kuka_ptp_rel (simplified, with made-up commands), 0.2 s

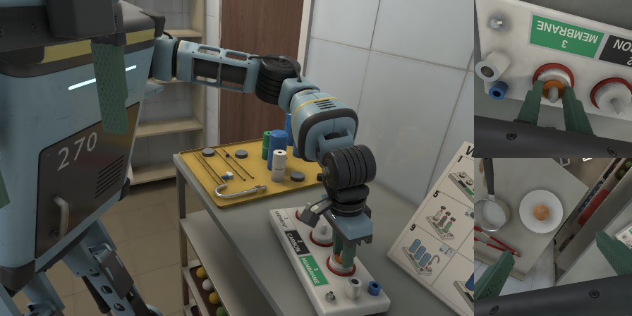R joints 15 134 31 119 140 -87 41, 319 -290 431, 0 0 -100, 0 100 0, 110. L joints 101 18 -102 76 -101 75 -89, 566 108 61, 12 8 -99, -50 86 0, 27. Torso joints 472. Base. Camera 500 -466 536, -25 86 -44, 95 30 4

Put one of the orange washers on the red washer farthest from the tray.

R: PTP_REL {A1 0.05, A2 -0.01, A3 0.00, A4 0.03, A5 0.01, A6 -0.01, A7 0.02}
L: PTP_REL {A1 0.06, A2 -0.14, A3 -0.03, A4 -0.14, A5 0.08, A6 0.23, A7 -0.04}
L: GRIP(23.7)
